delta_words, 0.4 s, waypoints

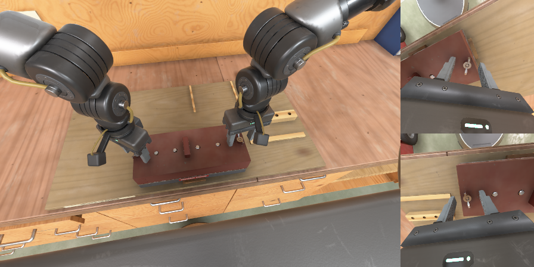R 116 446 274, 0 100 0, -95 0 -31, 54. L -175 446 228, 0 100 0, -88 0 47, 54. Base. Head -9 57. Camera 563, 0 84 55, 100 0 0

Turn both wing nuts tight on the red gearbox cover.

R near 1 tipaway 0 close 39 L right 0 tipaway 0 close 40 B500500500
